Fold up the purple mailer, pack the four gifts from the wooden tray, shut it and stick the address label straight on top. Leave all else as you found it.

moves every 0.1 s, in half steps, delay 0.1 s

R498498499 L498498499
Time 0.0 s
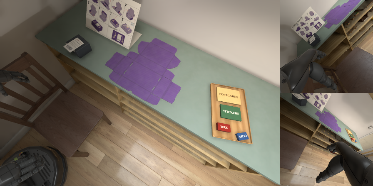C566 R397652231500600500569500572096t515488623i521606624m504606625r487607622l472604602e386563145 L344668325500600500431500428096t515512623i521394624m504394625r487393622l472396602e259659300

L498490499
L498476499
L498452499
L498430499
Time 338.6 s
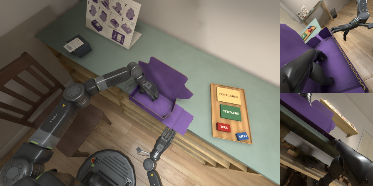C566 R552727280545547576527412538096t515464606i521630607m504631608r487631604l470623586e544708160 L520698329501600500414500551071t514495625i521410626m504409625r487406622l472406608e433650307

R507474498492490506500
R505460491485484510500
R501448488480478513500m501500500e560442471 Li500497500
R497444487475474514500e571426476
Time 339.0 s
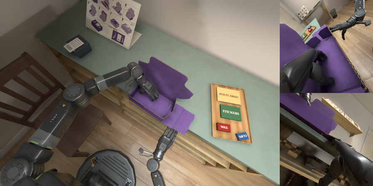C566 R553723280538553576527415545096t515464606i521630607m504630609r487631604l470623586e549704157 L520698329501600500414500551071t515495625i521410626m504409625r487406622l472406608e433650307

R495444488473474515500e573416483
R492442492470476517500m501504497
R488450492468478518500
R487452494470478519500m499500500
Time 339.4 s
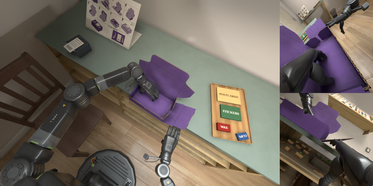C566 R552713277520569570527428564096t515464606i521629608m505630608r487631604l470623586e563689154 L520698329501600500414500550072t515496625i521409626m503409625r487406622l472406608e433650307

R487458496470480519500i501502498
R488462497472482517500
R488472499477486514500
R490480499485490510500i502503498
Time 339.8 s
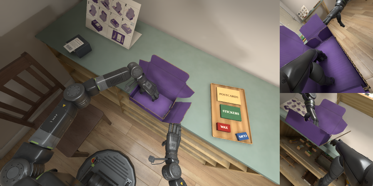C566 R549705275502583555524446580096t515464606i520628608m504630608r487631604l470623586e572673156 L520698329501600500414500550072t515496625i521409626m503409625r487406622l472406608e433650307

R494488500
hold
R498500499498500499500i502502498
hold
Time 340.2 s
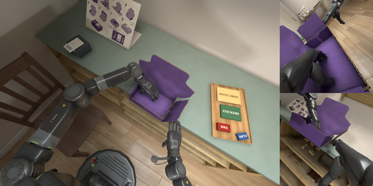C566 R548703275495587550523453585096t515464606i520630607m504630608r487631604l470623586e574668158 L520698329501600500414500550072t515496625i521409626m503409625r487406622l472406608e433650307

hold
hold
R498492506498496501500t500505505i501494505m500494505r500495505l502494506
R497484510493494504500t500511509i500488510m500489509r500489509l502489511
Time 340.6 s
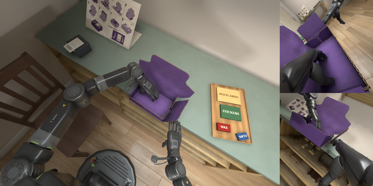C566 R547703275495587549523453585096t515464606i521630606m504630608r487631605l470622587e574668158 L520698329501600500414500550072t515496625i521409626m503409625r487406622l472406608e433650307

R496474513485490508500t500512509i500489510m500488510r500488510l501488511
R493466517480484511500t500509506i501489508m500488508r500488509l500489508
R501456519481476507500t500506504i501488508m500488508r500488508l500490507
R508454517487470503500t500504502i502489507m500488506r500487506l500489506
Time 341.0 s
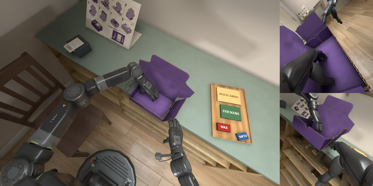C566 R547698277486591539518464591096t515477617i519615618m504615620r487616617l472606601e577662162 L520698329501600501414500550072t515496625i521409626m503409625r487406622l472406608e433650307

R515450513495466496500t500504502i502490505m500488503r500486503l500492504
R521452512500464492500t500505502i502489502m500488501r500488501l500495503
R523454515505462491500t500508505i502491501m500489501r500489500l500499501e504468514
R520458518505462491500t500507504i501490500m500487501r500488500
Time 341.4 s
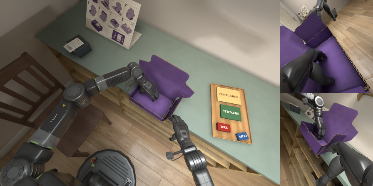C566 R551689279481593532495467594096t515483620i520597626m504599625r487599621l472597606e579653165 L520698329501600500414500550072t515496625i521409626m503409625r487406622l472406608e433650307

R514462523509462490500t500509504i501489500m500488500r500487500l500496502
R508470529511462491500t500511502i501490500m500488500r500487500l501491503
R503476534510462493500t500510501i501496500m500495500r500495500l500489503
R499478539510462493500t500511500i500496500m500495500r500496500l500492501
